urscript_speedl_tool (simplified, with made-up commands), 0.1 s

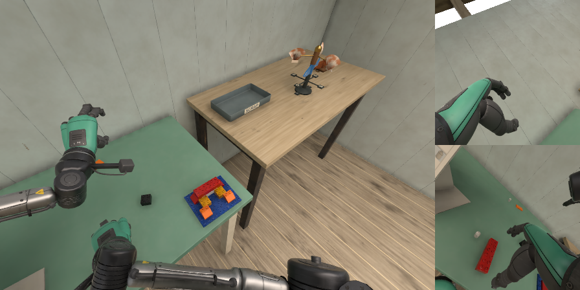R -247 527 132, -3 100 6, -70 -6 71, 96, tips 15 -12 123, 24 105 124, 6 106 125, -10 40 66, -21 39 59. L -327 355 406, -21 57 79, 15 82 -56, 54, tips 15 -12 124, 23 -81 125, 6 -81 125, -10 -40 66, -21 -39 60. Base. Head 0 43. Camera 621, 0 73 68, 100 0 0

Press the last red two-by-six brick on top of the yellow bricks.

right: speedl(in_tool([0.053, 0.021, 0.094, 0.19, 0.04, -0.12]), a=5)
right: rq_move(0)
right: set_thumb([0.000, 0.000, 0.000])
right: set_index([0.000, 0.000, 0.000])
right: set_middle([0.000, 0.000, 0.000])
right: set_ring([0.000, 0.000, 0.000])
right: set_little([0.000, 0.000, 0.000])
left: speedl(in_tool([0.000, 0.000, 0.000, 0.00, 0.00, 0.00]), a=5)
left: rq_move(111)
left: set_thumb([0.000, 0.000, 0.000])
left: set_index([0.000, 0.000, 0.000])
left: set_middle([0.000, 0.000, 0.000])
left: set_ring([0.000, 0.000, 0.000])
left: set_little([0.000, 0.000, 0.000])
set_base([0.000, 0.000, 0.00])
set_head([0.00, 0.00])
